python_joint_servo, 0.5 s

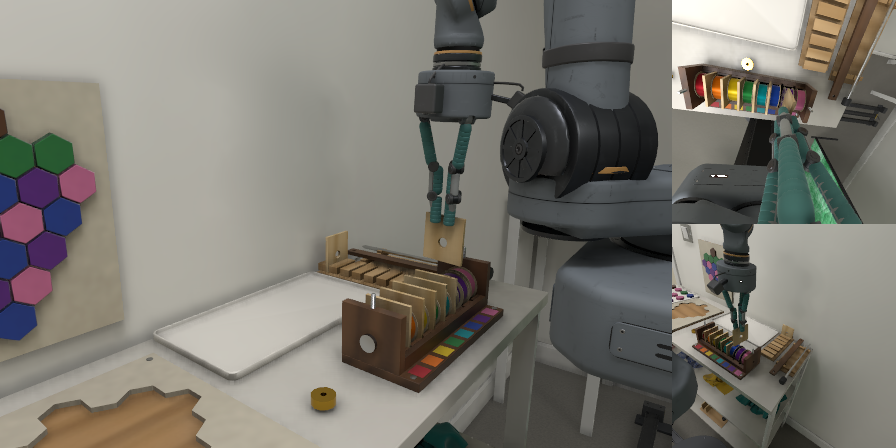R joints -49 86 -4 130 -16 63 -107, 350 -13 163, 2 0 -100, 81 -59 2, 10. Torso joints 737. Base. Camera 53 609 308, 61 -76 -23, -78 -63 0
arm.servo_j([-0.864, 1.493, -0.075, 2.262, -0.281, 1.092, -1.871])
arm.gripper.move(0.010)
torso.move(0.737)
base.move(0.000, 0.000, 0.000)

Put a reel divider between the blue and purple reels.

arm.servo_j([-0.867, 1.492, -0.055, 2.301, -0.276, 1.039, -1.956])
arm.gripper.move(0.006)
